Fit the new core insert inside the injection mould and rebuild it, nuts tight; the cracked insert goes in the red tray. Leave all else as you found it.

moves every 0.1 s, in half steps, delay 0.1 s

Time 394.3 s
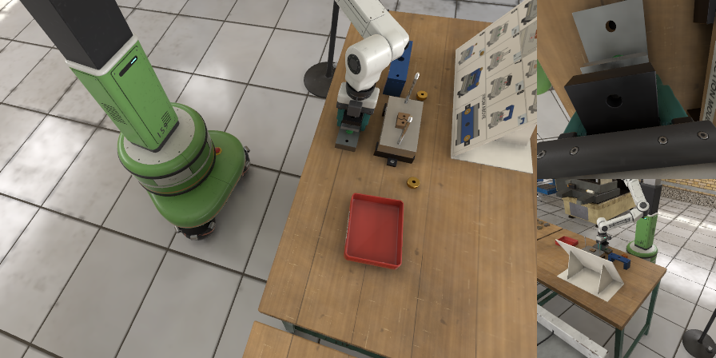C560 R549684396500600500595500468058e517598468

hold
hold
hold
hold
hold
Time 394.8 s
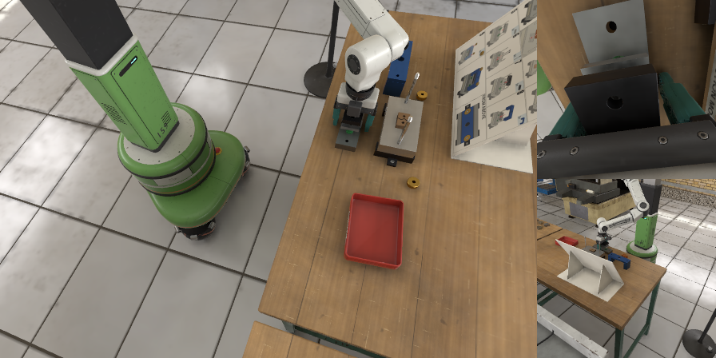C560 R549684396500600500595500468078e517598468

R500458500
R500416500
R502392501
R508398495
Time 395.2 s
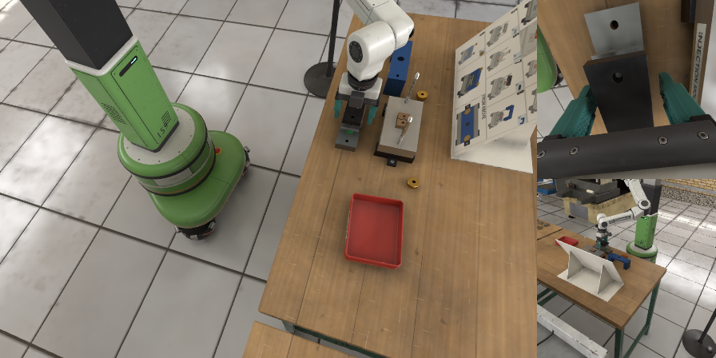C560 R550671396500600500595500468078e519592471

R536422488
R566452478500500500474
R592480471e547480449
R604496467e550484437
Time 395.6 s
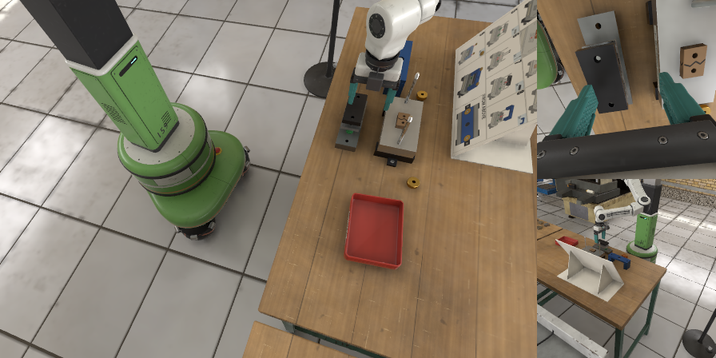C560 R562659392500600500595500468078e527586466

R595504470e541490439
R573510478
R549526486
R530544490
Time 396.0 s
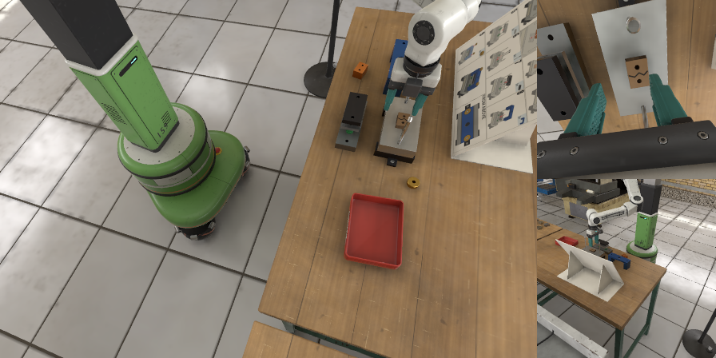C560 R578662388500600500595500468052e533585455

R515550495
R506544499500500500460
R500526500500500500460
R498510499499500497460
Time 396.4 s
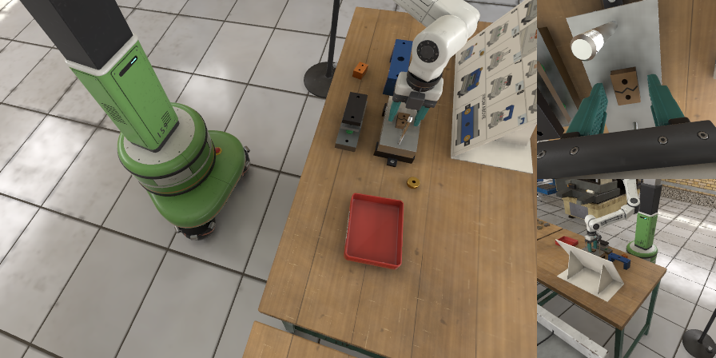C560 R580671387499600500595501468052e533589451

hold
R499500502500500500500
R500498500500500500460
R500498500500500500467
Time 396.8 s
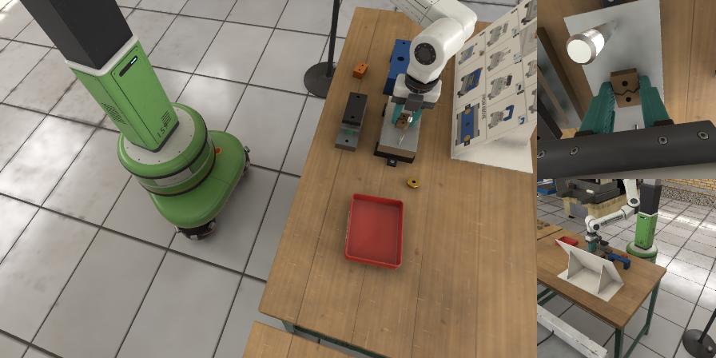C560 R580671387500600500595500468030e532590451

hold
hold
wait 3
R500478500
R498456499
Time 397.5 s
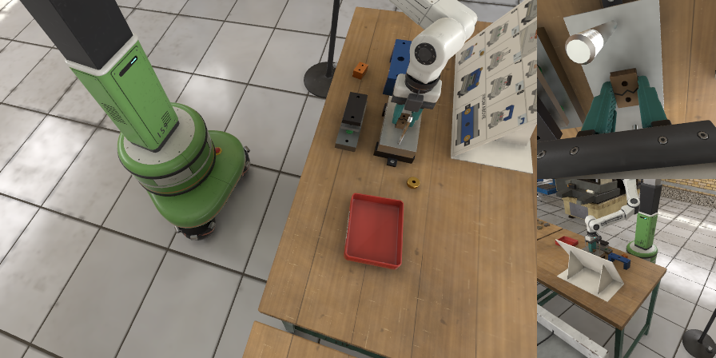C560 R580670387500600500595500468030e532589451

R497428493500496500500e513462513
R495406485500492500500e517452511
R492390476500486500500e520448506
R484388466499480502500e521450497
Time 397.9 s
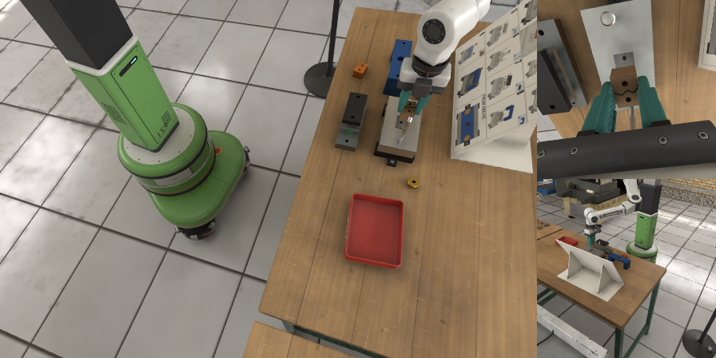C560 R579652384501600500596499473030e535580454

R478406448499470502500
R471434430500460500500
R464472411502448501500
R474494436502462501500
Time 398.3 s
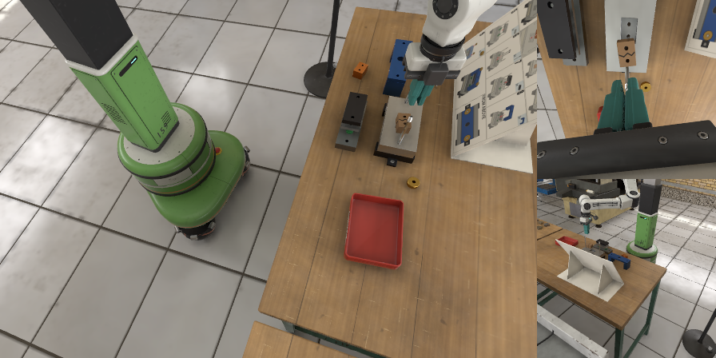C560 R573638370500600500600500501000e540576446

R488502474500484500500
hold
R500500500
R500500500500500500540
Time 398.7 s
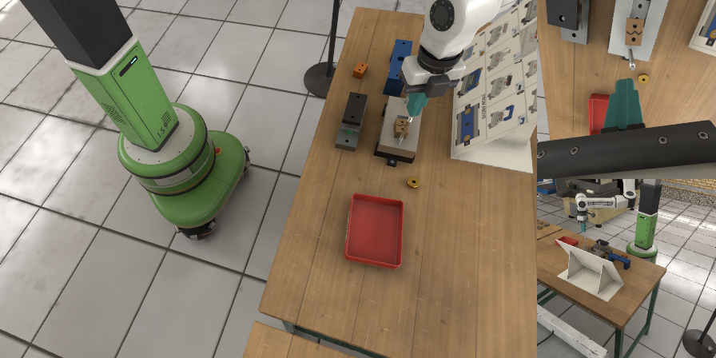C560 R572638367500600500600500508000e541577444

R500498500500500500540
R500498500500500500540
R500500500500500500540
R499500502500500500540
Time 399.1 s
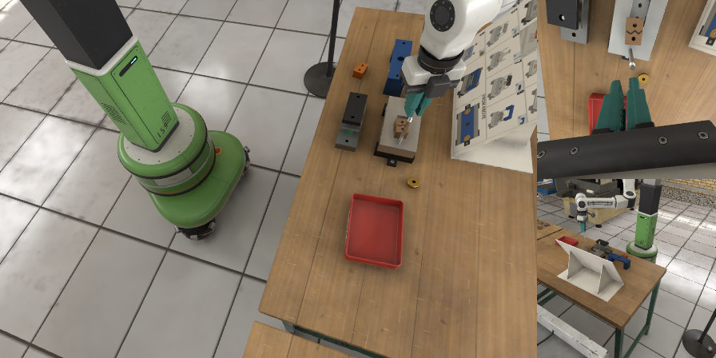C560 R572638367500600500600500508018e541577444

R499500502500500500540
R500498500500500500540
R500500500500500500534
hold
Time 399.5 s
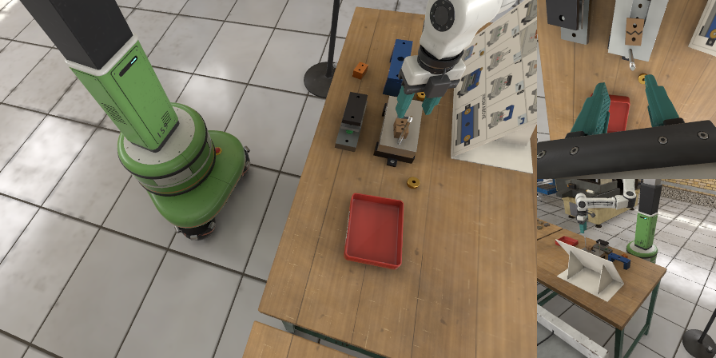C560 R572638367500600500600500508054e541577444

hold
hold
hold
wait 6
R502502508500456500482
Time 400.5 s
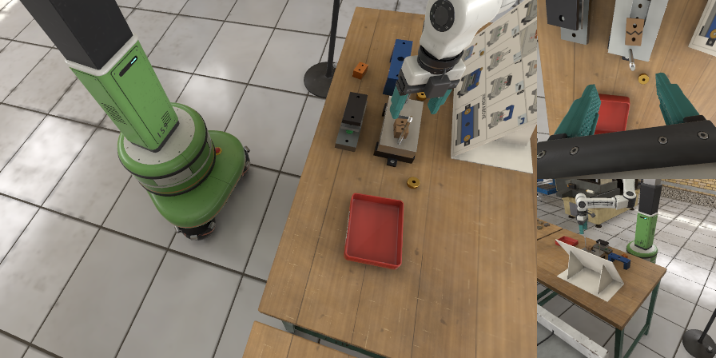C560 R572638367500600500600500508070e540577444

R505504515500410500500
R507506519500386500500e488524511
R507506519500384500500e489522510
R505508518498384499500e486526510
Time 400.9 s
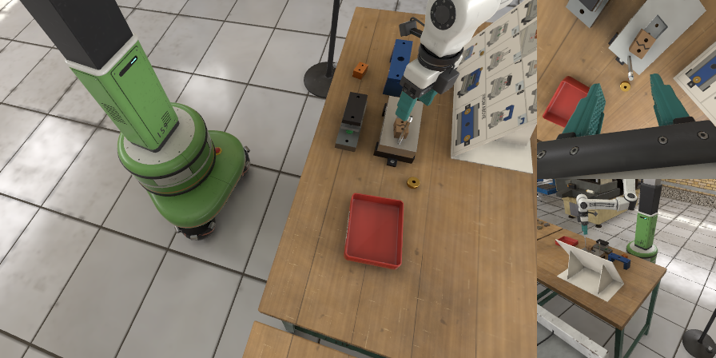C560 R573639371500600500569500572052e538581446

R505508518498384499500e483532508
R505506518500382500500e484530506
R507506519500382500500e485528505
R507506519500384500500e483530504
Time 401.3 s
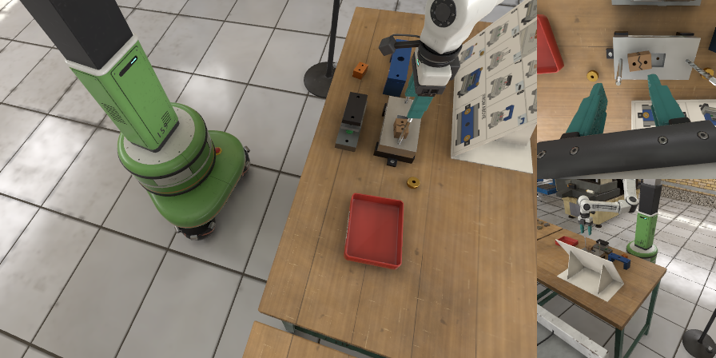C560 R574641374500600500492500600052e535588447

R505508518500384500500e482532503
R505508518500384500500e483532501
R507510519500384500500e481534500
R507516519498386499500e478536498
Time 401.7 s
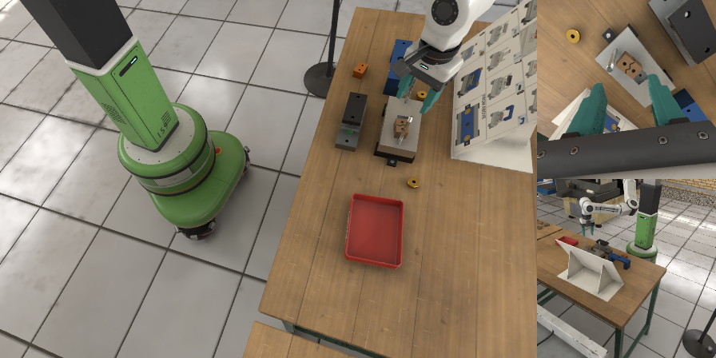C560 R576643378500600500421500561052e531594447

R506528516498398499500e476538497
R504552509500436500500e477536495
R501574503500474500500
R500584500
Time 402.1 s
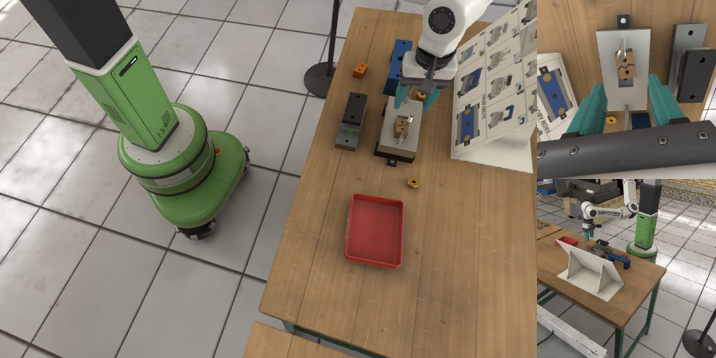C560 R577653380500600500401500516052e527602446

R499582502
R499570502
R500552500501502498460e493512493
R498528499501502498460
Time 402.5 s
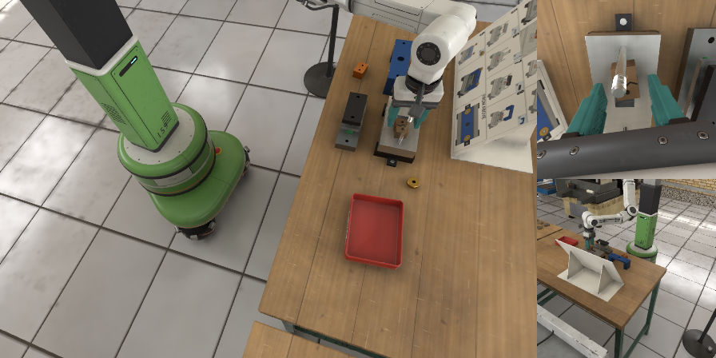C560 R576668380500600500401500516052e523607444

R500510500500500500460
R500500500
hold
R500498500500500500460
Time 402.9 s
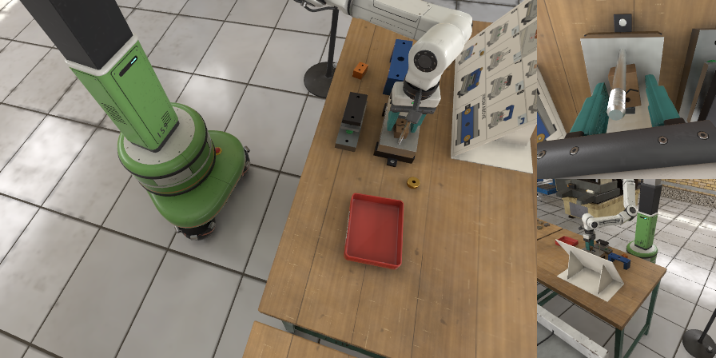C560 R576669380500600500401500516037e523607444

R500498500500500500463
hold
hold
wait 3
R500472500
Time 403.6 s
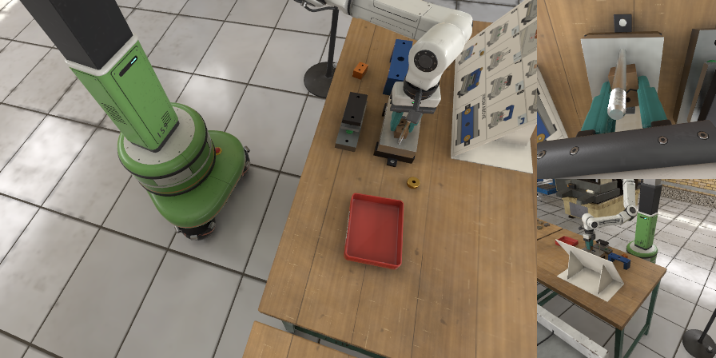C560 R576669380500600500401500516030e523607444

R500442500
R500414500
R498404499e523466512
R500400500e526460512
